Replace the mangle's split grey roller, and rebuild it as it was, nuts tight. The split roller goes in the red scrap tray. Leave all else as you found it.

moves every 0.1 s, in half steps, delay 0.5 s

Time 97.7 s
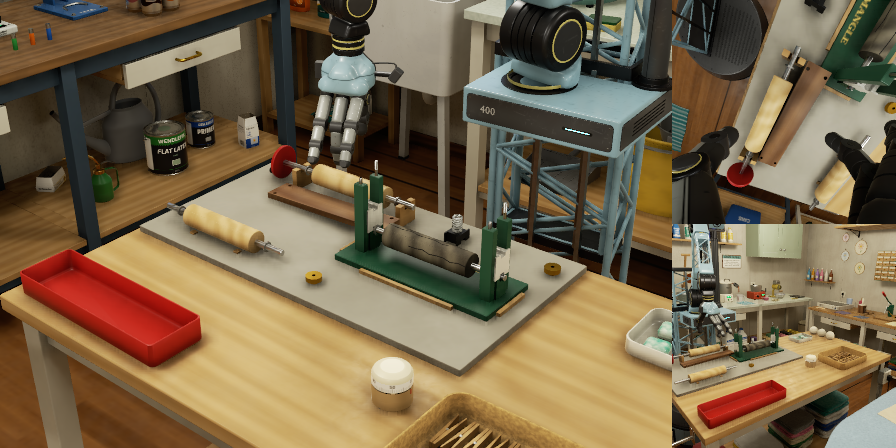C528 R501688696499600500472500404115t500427676i530624657m500565678r470625657e573540740

R509478458498464499500t500509500m500488500
R508476460500464500500t500509500m500488500
R509476458500464500500t500509500m500489500
R508478457500464500500t500510500m500495500
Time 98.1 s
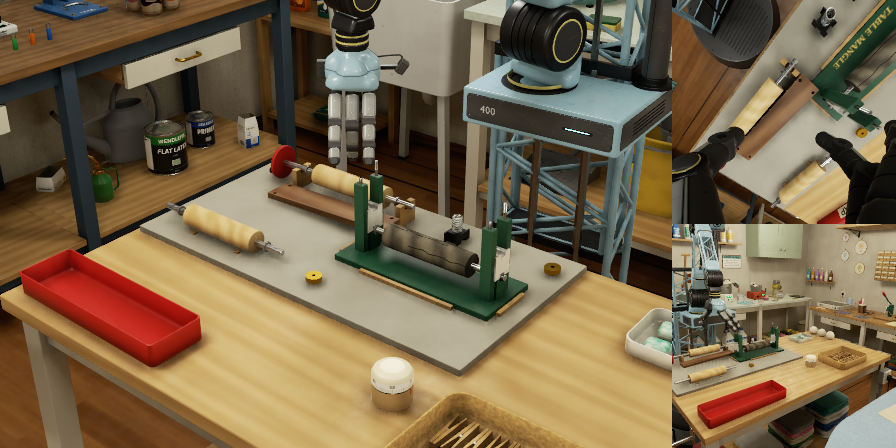C528 R503683687499600500499500400093t500435676i530624657m500552678r470625657e575539739

R508478457500464500500t500511500m500495500
R509478458500464500500t500512500
R509478458498464499500t500512500
R508482460498464499500t500512500m500499500
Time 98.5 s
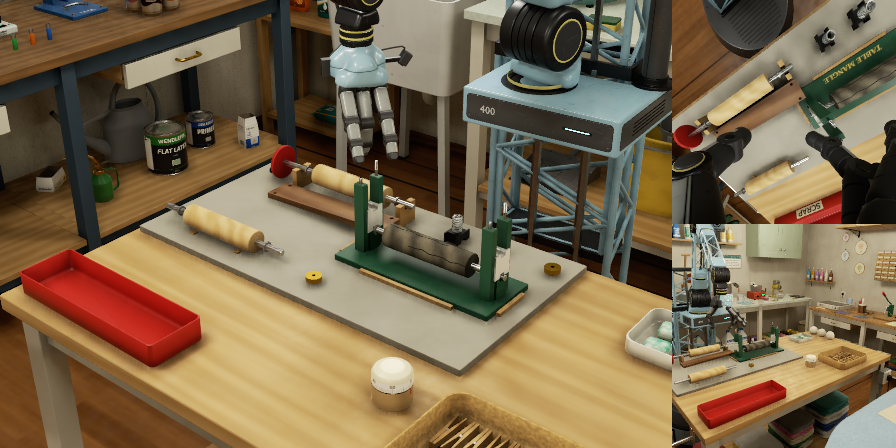C528 R505677677499600500529500404067t500446676i530624657m500536678r470625657e575539738

R508494460500466500500t500508498i500499502m500486496r500498501
R508510460500468500500t500501500i500501500m500501500r500500499
R506528471500476500500t500501500m500502500r500501499
R502538486500486500500t500501501m500507502
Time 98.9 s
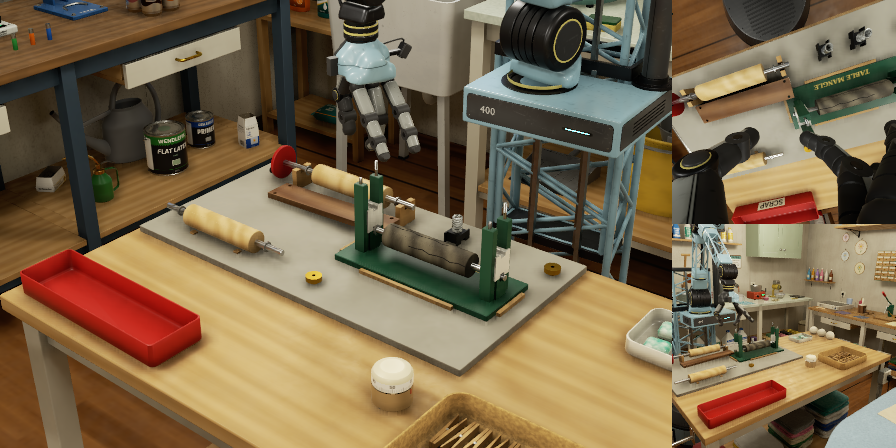C528 R507673669499600500551500414051t500456676i530624657m500531678r470625657e575540737

R500526497
R500510500
Rt500501500
hold
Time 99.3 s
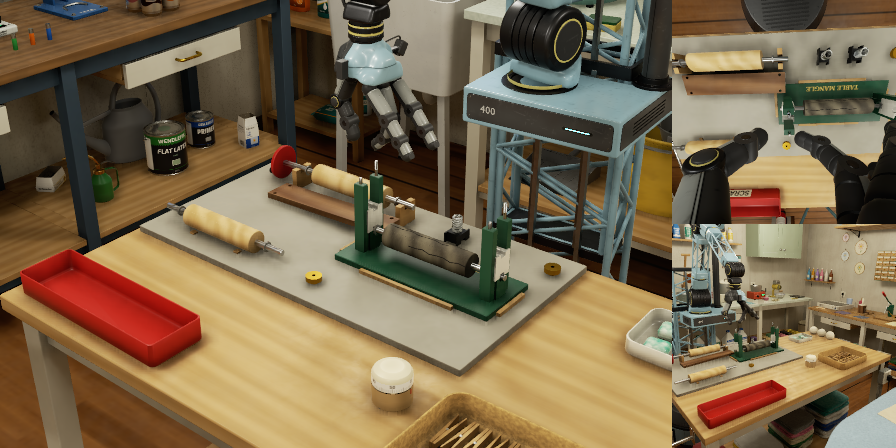C528 R509672659500600500573500432036t500466675i530625656m500525677r470623658e572542733

R500502500
R500518500498500499500
R500540500497500497500e487508484
R499560502495500496500
